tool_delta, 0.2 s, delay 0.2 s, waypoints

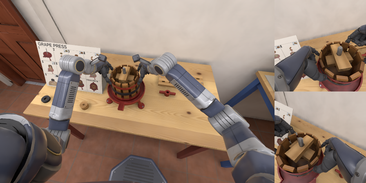R 6 492 448, -40 92 -1, 0 1 100, 53, tips 11 0 124, 14 92 125, 6 44 73, -10 41 64, -21 39 58. L -142 491 448, 41 91 -1, 1 -1 -100, 52, tips 10 -1 124, 14 -93 126, 6 -44 72, -9 -41 64, -21 -39 58. Base. Head 10 55. Camera 692, 0 82 57, 100 0 0

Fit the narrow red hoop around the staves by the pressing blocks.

R502500501500500500496t504503501i501497500m500500500l500500498 L502500502501499500484t505493500i501507500m500500496r499499496l500499497 B500501500 E498500
